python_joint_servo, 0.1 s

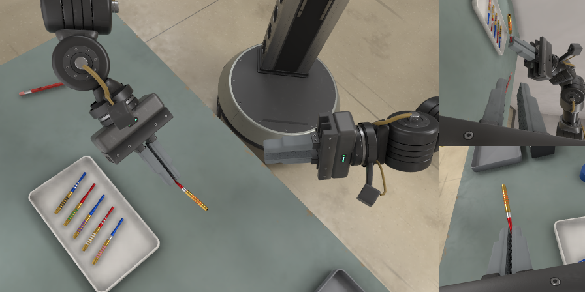R joints 106 59 -111 75 -32 35 -102, 686 -408 108, 52 62 -58, 76 -65 -2, 3. L joints 100 -11 -133 50 30 24 -165, 645 -249 141, 6 -97 -25, -27 -26 93, 16. Torso joints 571. Camera 875 -381 636, -42 9 -90, -4 99 11
right.servo_j([1.859, 1.032, -1.940, 1.305, -0.564, 0.602, -1.788])
right.gripper.move(0.003)
left.servo_j([1.740, -0.185, -2.322, 0.876, 0.520, 0.416, -2.876])
left.gripper.move(0.016)
torso.move(0.571)

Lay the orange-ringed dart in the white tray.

right.servo_j([1.862, 1.040, -1.897, 1.403, -0.619, 0.272, -1.542])
right.gripper.move(0.000)
left.servo_j([1.740, -0.185, -2.322, 0.875, 0.520, 0.418, -2.876])
